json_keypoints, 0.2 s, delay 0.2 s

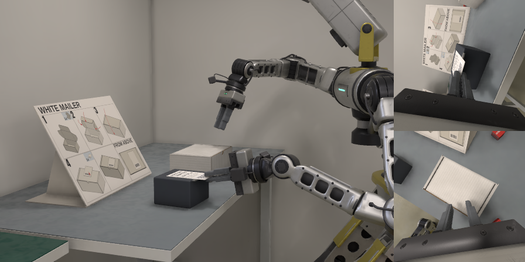R 462 -235 923, 37 17 -91, 40 -92 -1, 30. L 489 163 838, 90 -38 -21, -19 8 -98, 4. Base. Camera 465 1507 1143, 4 -99 -14, -100 -4 -1
{"right": {"points": [417.6, -255.1, 1032.9, 452.0, -211.7, 923.6, 471.8, -257.3, 923.0]}, "left": {"points": [380.3, 207.9, 863.0, 486.4, 163.7, 826.5, 490.9, 161.8, 849.7]}, "base": [0.0, 0.0, 0.000]}

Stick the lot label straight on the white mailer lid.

{"right": {"points": [461.7, -321.4, 1055.9, 487.5, -284.3, 941.9, 505.4, -330.8, 941.7]}, "left": {"points": [374.6, 209.8, 902.9, 480.9, 165.3, 867.8, 484.8, 163.7, 887.3]}}
